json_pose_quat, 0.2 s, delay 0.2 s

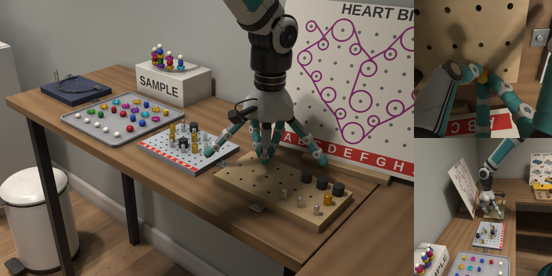R 685 -113 840, 0 0 -100, 83 55 0, 10, tips 0 -14 147, 113 -37 129, 8 10 148, -8 10 147, -113 -36 129. Base. Camera 53 -538 1280, 64 60 -47, 68 -73 -1
{"arm": {"position": [0.685, -0.113, 0.840], "rotation": [0.001, 0.473, 0.881, 0.000], "gripper": 0.010, "thumb": [0.000, -0.014, 0.147], "index": [0.113, -0.037, 0.129], "middle": [0.008, 0.010, 0.148], "ring": [-0.008, 0.010, 0.147], "little": [-0.113, -0.036, 0.129]}, "base": [0.000, 0.000, 0.000]}

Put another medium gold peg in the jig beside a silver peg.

{"arm": {"position": [0.682, -0.099, 0.870], "gripper": 0.000, "thumb": [0.000, -0.010, 0.145], "index": [0.108, -0.035, 0.135], "middle": [0.005, 0.008, 0.145], "ring": [-0.006, 0.007, 0.145], "little": [-0.106, -0.035, 0.134]}}
